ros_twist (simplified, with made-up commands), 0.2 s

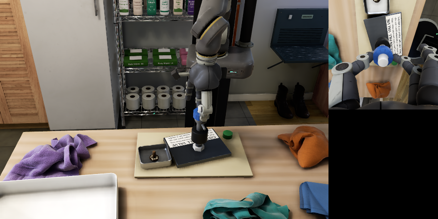R 567 -36 184, -3 -1 -100, -98 -20 3, 44, tips 0 -35 175, 30 95 176, 0 32 177, -30 95 176. Camera 1445 -56 749, -83 -10 -54, -12 99 1

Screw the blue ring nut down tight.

twist: {linear: {x: -0.001, y: -0.002, z: 0.017}, angular: {x: -0.01, y: -0.01, z: 0.10}}
gripper: {position: 0.031}
thumb: {thumb_x: 0.000, thumb_y: -0.117, thumb_z: 0.039}
index: {index_x: 0.000, index_y: 0.000, index_z: 0.000}
middle: {middle_x: 0.000, middle_y: 0.170, middle_z: 0.075}
ring: {ring_x: 0.000, ring_y: 0.000, ring_z: 0.000}
